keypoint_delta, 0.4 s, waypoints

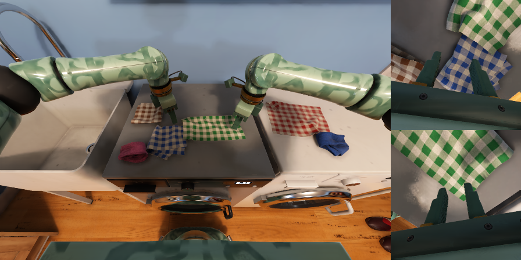R 161 378 332, -8 100 2, 53 2 85, 28. L -93 376 368, 11 99 3, 41 -2 -91, 47. Base. Head 0 52. Camera 1298, 0 78 62, 100 0 0

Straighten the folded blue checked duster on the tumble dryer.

R475487510486500502525501500 L483484494498500507486501490 B500501500 E501500
